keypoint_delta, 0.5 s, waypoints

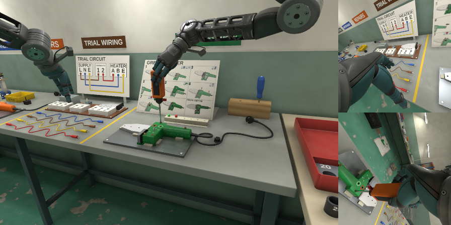R -47 164 778, -55 81 21, -37 -1 -93, 36, tips 13 20 124, 24 71 125, 7 71 125, -10 43 56. L -392 204 750, 14 99 7, 37 1 -93, 96, tips 15 12 123, 21 -106 124, 4 -106 125, -13 -107 122. Base. Camera 399, -2 36 93, 100 4 0

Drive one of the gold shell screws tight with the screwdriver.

R501506500496502486507503514t505535488i497483496m499483493r500500500 L500500500 B500500500
